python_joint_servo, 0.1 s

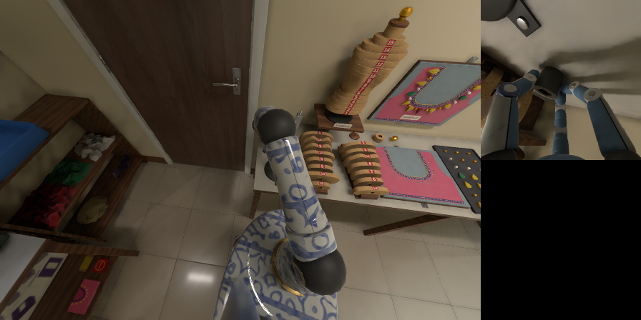R joints -39 57 -15 85 -42 40 23, 626 146 26, 41 -46 -79, 75 67 0, 26, tips 0 -47 153, 7 5 146, -7 4 146. Torso joints 494. Base. Camera 5 174 744, 50 18 -84, 33 -94 0
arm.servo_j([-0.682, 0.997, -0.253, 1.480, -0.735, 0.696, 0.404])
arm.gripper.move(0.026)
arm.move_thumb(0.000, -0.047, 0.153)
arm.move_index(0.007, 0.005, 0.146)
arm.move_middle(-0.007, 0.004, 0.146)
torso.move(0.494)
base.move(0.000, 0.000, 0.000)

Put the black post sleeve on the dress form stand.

arm.servo_j([-0.681, 0.981, -0.254, 1.491, -0.735, 0.694, 0.400])
arm.gripper.move(0.011)
arm.move_thumb(0.000, -0.027, 0.151)
arm.move_index(-0.004, -0.011, 0.136)
arm.move_middle(0.004, -0.011, 0.136)
